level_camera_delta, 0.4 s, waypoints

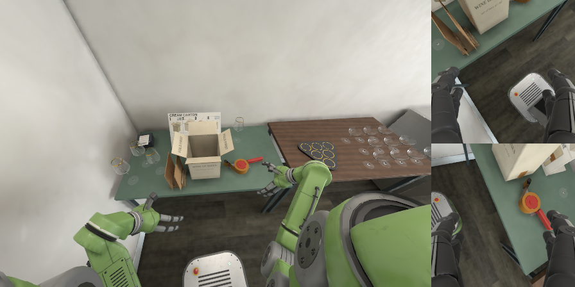R 242 646 348, -41 83 37, 30 -26 92, 126, tips 18 -74 147, 18 74 147, -18 74 147, -18 -74 147. L -204 606 181, 25 86 44, 85 2 -53, 126, tips 18 74 147, 18 -74 147, -18 -74 147, -18 74 147. Base. Head -10 48. Camera 949, 0 74 67, 100 0 0

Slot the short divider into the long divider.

R500500500500500500500 L495513515503516519481t500486500i500514500m500514500r500486500
